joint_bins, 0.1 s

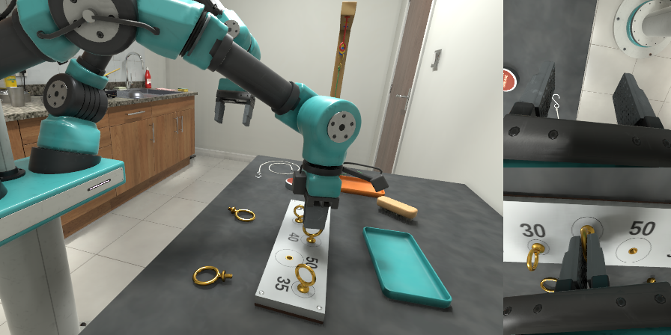R joints -21 67 62 -21 61 19, 771 1 66, 0 1 -100, 23 -97 -1, 5. L joints -5 21 114 3 45 93, 519 227 200, 0 -38 -92, -100 0 0, 67. Camera 773 -498 331, -24 91 -33, 96 28 6

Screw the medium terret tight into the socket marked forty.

128 128 128 128 128 128 61 128 128 128 128 128 128 183
